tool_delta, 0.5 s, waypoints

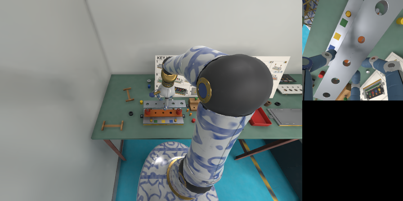R 79 541 408, -1 100 -1, 0 1 100, 43, tips 0 -42 147, 15 17 143, -16 17 142. Base. Camera 687, 0 79 61, 100 0 0

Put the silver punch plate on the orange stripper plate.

R499500525501502500485t500527491i490485493m509485493 B500500500
